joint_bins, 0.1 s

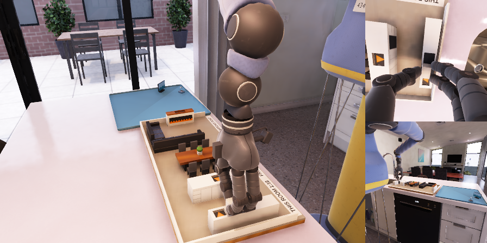R joints 98 -9 -113 73 -68 14 81, 766 278 93, 0 3 -100, -4 100 3, 15, tips 0 -20 177, 15 19 178, -15 17 178. Torso joints 845. Base. Camera 992 678 515, -25 -86 -45, -96 29 -3

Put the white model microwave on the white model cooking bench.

128 128 128 128 128 128 128 1 128 128 128 128 126 128 128 127 128 128 128 128 128
